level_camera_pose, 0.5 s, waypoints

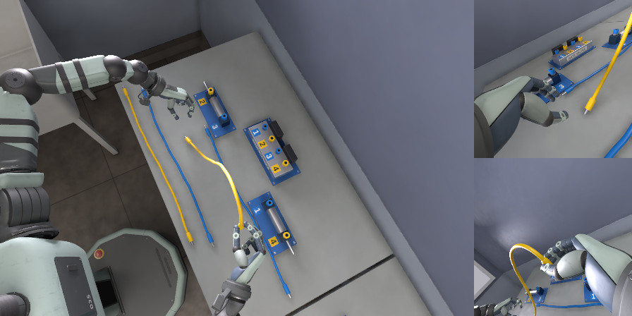R 45 707 64, -32 2 95, 95 0 33, 8, tips 13 29 105, 20 49 106, 5 49 106, -9 36 46. L -136 934 454, 16 87 -47, -95 1 -31, 30, tips 13 -18 105, 20 -60 105, 5 -60 105, -8 -34 56. Base. Camera 1009, 4 95 31, 100 -5 0
R511677266468502595595500533008t500500500i500500500m500500500r500500500 L466734364516587453405501469030t500500500i500500500m500500500r500500500 B500500500

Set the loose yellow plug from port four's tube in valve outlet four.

R511677266468502595595500533000t503520492i498489496m500490495 L468743349528587461419500442030t500500501r500500499
